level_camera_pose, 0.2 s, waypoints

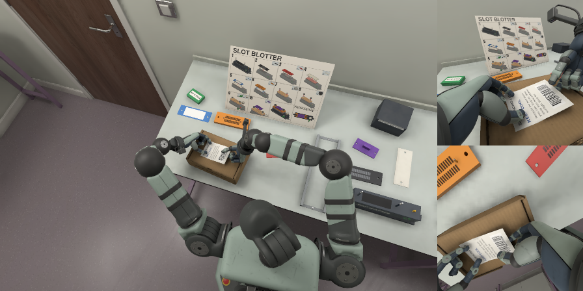R -84 1079 446, -88 45 14, 41 89 -21, 11, tips 13 24 104, 13 60 104, 6 35 59, -8 34 54. L -165 1097 487, 68 68 -27, -37 0 -93, 20, tips 13 -16 104, 14 -61 105, 6 -36 62, -8 -33 55. Base. Camera 1184, -10 91 41, 99 11 0
R479770362412545514541589479011t500500500i500500500m500500500r500500500 L459774372568568473463500407020t500500500i500500500m500500500r500500500 B500500500

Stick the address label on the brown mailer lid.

R480770362412545514542588479013t500499500i500502500m500502504r500500501 L459777371567569472463497407023t498499500i494493500m500499499
